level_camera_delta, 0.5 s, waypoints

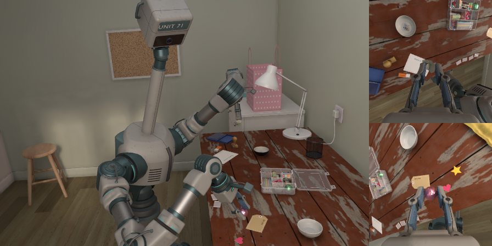R 153 619 884, 50 85 13, -49 41 -77, 31. L 248 502 1529, 6 94 -33, -27 -30 -91, 22. Base. Camera 731, -2 32 95, 100 7 0

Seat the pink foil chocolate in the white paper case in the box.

R574503604481463490495 L543523456492502503499 B500500500
